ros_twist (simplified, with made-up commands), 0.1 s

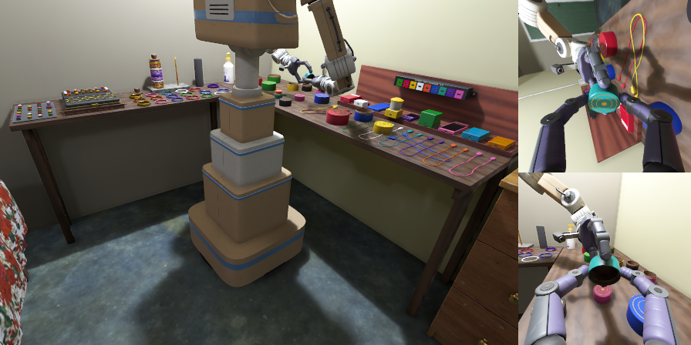R 402 15 873, 32 95 0, 95 -32 4, 43, tips 0 -30 146, 0 29 147. L 404 29 876, 2 -95 -31, 13 31 -94, 43, tips 0 29 146, 0 -30 147. Base. Camera -706 -985 1142, 54 68 -49, 79 -61 3

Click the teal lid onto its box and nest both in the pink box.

right_twist: {linear: {x: 0.000, y: 0.000, z: 0.000}, angular: {x: 0.00, y: 0.00, z: 0.00}}
right_gripper: {position: 0.028}
right_thumb: {thumb_x: 0.000, thumb_y: -0.011, thumb_z: 0.009}
right_index: {index_x: 0.000, index_y: 0.011, index_z: 0.003}
left_twist: {linear: {x: 0.000, y: 0.000, z: 0.000}, angular: {x: 0.00, y: 0.00, z: 0.00}}
left_gripper: {position: 0.028}
left_thumb: {thumb_x: 0.000, thumb_y: 0.000, thumb_z: 0.000}
left_index: {index_x: 0.000, index_y: 0.000, index_z: 0.000}
cmd_vel: {linear: {x: 0.000, y: 0.000}, angular: {z: 0.00}}
